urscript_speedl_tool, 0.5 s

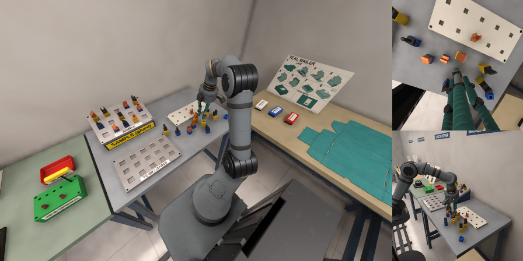R 40 555 613, -14 99 5, -27 -8 96, 26. Base. Camera 652, 0 75 66, 100 0 0

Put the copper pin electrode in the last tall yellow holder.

speedl(in_tool([-0.005, -0.006, 0.046, 0.00, 0.00, -0.02]), a=5)
rq_move(222)
set_base([0.000, 0.000, 0.000])
